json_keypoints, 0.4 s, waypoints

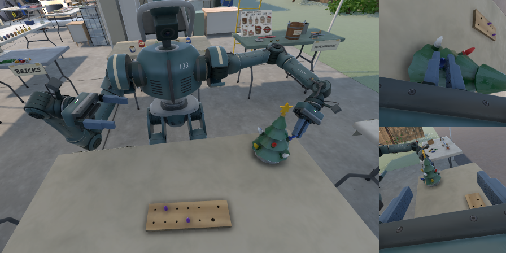R 400 -155 370, 12 98 -14, 99 -12 3, 110. L 358 492 146, 51 -57 -64, -18 -80 57, 12. Base. Camera 828 15 659, -75 6 -66, 11 99 -4
{"right": {"points": [385.7, -272.8, 386.4, 336.0, -147.1, 367.9, 464.9, -162.7, 372.2]}, "left": {"points": [296.8, 560.2, 222.9, 355.4, 479.1, 154.8, 361.1, 504.4, 136.9]}, "base": [0.0, 0.0, 0.000]}

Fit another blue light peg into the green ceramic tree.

{"right": {"points": [385.2, -272.9, 386.2, 335.5, -147.1, 367.7, 464.5, -162.7, 371.9]}, "left": {"points": [294.4, 556.4, 214.9, 354.0, 480.0, 143.5, 357.6, 496.0, 132.1]}, "base": [-0.4, -0.7, 0.000]}
